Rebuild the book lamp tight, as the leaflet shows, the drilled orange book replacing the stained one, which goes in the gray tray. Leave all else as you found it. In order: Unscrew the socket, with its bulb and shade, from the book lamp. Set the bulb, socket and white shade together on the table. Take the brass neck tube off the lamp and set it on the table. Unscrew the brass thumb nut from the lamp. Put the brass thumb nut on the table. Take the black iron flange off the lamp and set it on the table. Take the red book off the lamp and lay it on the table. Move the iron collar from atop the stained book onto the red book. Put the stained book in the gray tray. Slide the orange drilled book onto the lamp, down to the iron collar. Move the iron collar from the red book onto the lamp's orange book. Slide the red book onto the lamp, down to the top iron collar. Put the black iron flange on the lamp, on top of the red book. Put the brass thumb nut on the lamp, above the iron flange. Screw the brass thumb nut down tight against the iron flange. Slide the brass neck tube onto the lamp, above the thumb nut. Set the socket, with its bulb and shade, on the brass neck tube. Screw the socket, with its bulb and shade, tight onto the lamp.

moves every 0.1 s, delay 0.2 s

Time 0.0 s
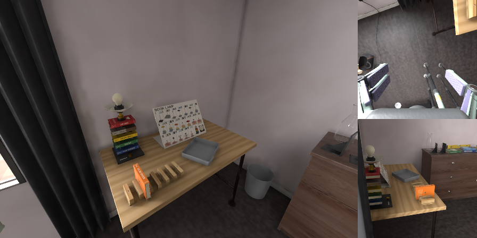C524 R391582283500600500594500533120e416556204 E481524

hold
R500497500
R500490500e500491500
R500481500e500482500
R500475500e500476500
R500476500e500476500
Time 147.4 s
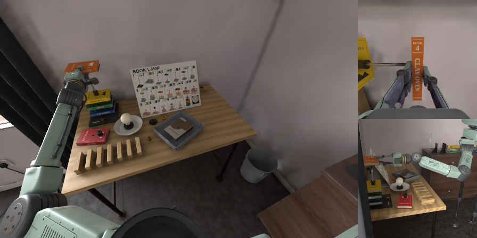C544 R376579412469499595500400499022e407607269 E480544

R500506499
R500505500
R500505500
R500505500
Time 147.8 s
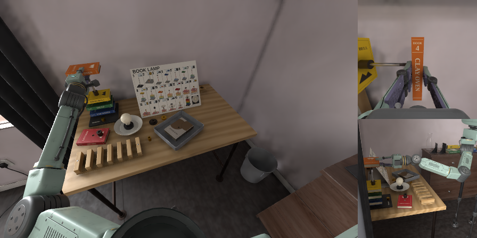C544 R376582412469499595500400499022e408608268 E480544

R500506500
R500505500e500502499
R500505500e500502499
R500505499e501503499
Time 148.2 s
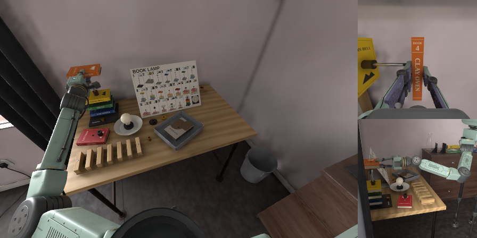C544 R375584412469499595500400499022e408610268 E480544

R500506500
R500506500
R500506500
R500505500
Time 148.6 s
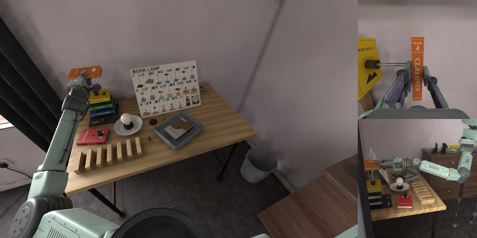C544 R375587412469499595500400499022e408611268 E480544

R501505500
R501505500
R500505500
R500505500
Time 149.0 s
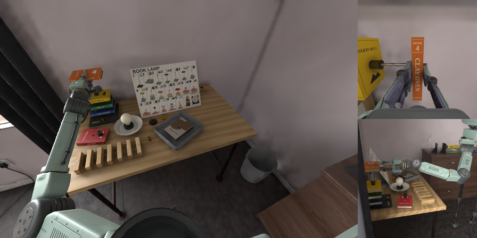C544 R375589412469499595500400499022e409613268 E480544

R500505500
R500505499
R500505499
R500506500
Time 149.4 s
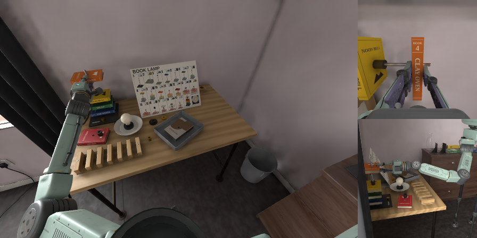C544 R376592413469499595500400499022e410615268 E480544

R500506500
R500506500
R500505500
R500505500
